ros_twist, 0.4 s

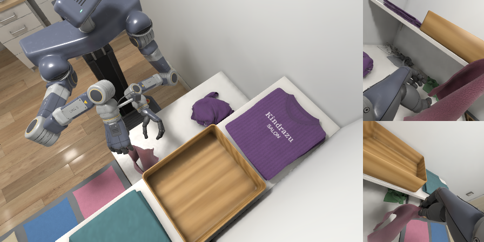R 551 -131 472, 13 -4 -99, 94 -31 14, 0, tips 16 45 125, 22 55 127, 4 49 127, -12 47 122, -28 49 109. L 500 -24 273, 70 -61 -38, -66 -75 0, 39, tips 15 -20 124, 21 -74 125, 4 -75 125, -13 -76 122, -28 -78 109. Base. Camera 848 -98 1286, -30 22 -93, 59 81 0

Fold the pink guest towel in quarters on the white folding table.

right_twist: {linear: {x: 0.000, y: 0.000, z: 0.000}, angular: {x: 0.00, y: 0.00, z: 0.00}}
right_gripper: {position: 0.000}
right_thumb: {thumb_x: 0.000, thumb_y: 0.000, thumb_z: 0.000}
right_index: {index_x: 0.000, index_y: 0.000, index_z: 0.000}
right_middle: {middle_x: 0.000, middle_y: 0.000, middle_z: 0.000}
right_ring: {ring_x: 0.000, ring_y: 0.000, ring_z: 0.000}
right_little: {little_x: 0.000, little_y: 0.000, little_z: 0.000}
left_twist: {linear: {x: 0.063, y: -0.054, z: -0.031}, angular: {x: 0.01, y: 0.03, z: 0.11}}
left_gripper: {position: 0.039}
left_thumb: {thumb_x: 0.000, thumb_y: 0.006, thumb_z: 0.001}
left_index: {index_x: 0.000, index_y: 0.000, index_z: 0.000}
left_middle: {middle_x: 0.000, middle_y: 0.003, middle_z: 0.000}
left_ring: {ring_x: 0.000, ring_y: 0.000, ring_z: 0.000}
left_little: {little_x: 0.000, little_y: 0.003, little_z: 0.000}
cmd_vel: {linear: {x: 0.000, y: 0.000}, angular: {z: 0.000}}
